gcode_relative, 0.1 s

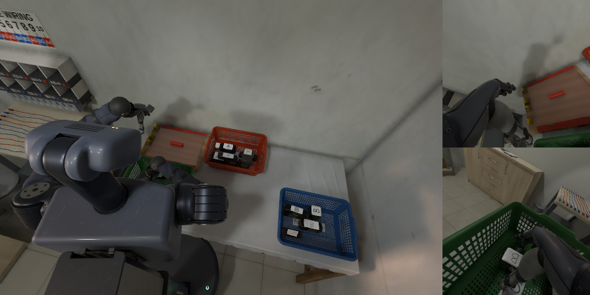R 301 123 777, -26 0 -97, 1 100 0, 74, tips 15 -9 124, 23 100 126, 6 61 125, -10 41 66, -21 39 59. L 542 94 1048, 0 0 -100, -100 0 0, 96, tips 15 12 123, 21 -106 124, 4 -106 125, -13 -107 122, -28 -104 102. Base. Camera -150 -250 1780, 60 -2 -80, -1 -100 2

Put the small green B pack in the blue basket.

T1 G91 G1 X0.0 Y0.0 Z0.0 A0.0 B0.0 C0.0 S72.4
T1 M100 (middle) 0.0 -1.5 0.1
